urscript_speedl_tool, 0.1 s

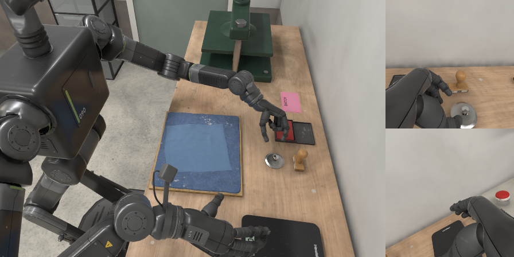R 94 543 260, 65 51 56, 68 -8 -73, 96, tips 15 -12 123, 21 106 124, 4 106 125, -13 107 122, -28 104 102. L 274 711 618, 5 73 -69, -100 7 0, 24, tips 15 -19 125, 15 -74 125, 6 -44 75, -10 -40 66, -21 -39 60. Camera 785, -1 73 68, 100 1 0

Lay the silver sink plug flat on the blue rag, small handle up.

speedl(in_tool([0.000, 0.000, 0.000, 0.00, 0.00, 0.00]), a=5) # right
rq_move(0) # right
set_thumb([0.000, 0.000, 0.000]) # right
set_index([0.000, 0.000, 0.000]) # right
set_middle([0.000, 0.000, 0.000]) # right
set_ring([0.000, 0.000, 0.000]) # right
set_little([0.000, 0.000, 0.000]) # right
speedl(in_tool([-0.007, 0.007, 0.092, 0.00, 0.00, 0.00]), a=5) # left
rq_move(191) # left
set_thumb([0.000, 0.000, 0.000]) # left
set_index([0.000, 0.000, 0.000]) # left
set_middle([0.000, 0.000, 0.000]) # left
set_ring([0.000, 0.000, 0.000]) # left
set_little([0.000, 0.000, 0.000]) # left
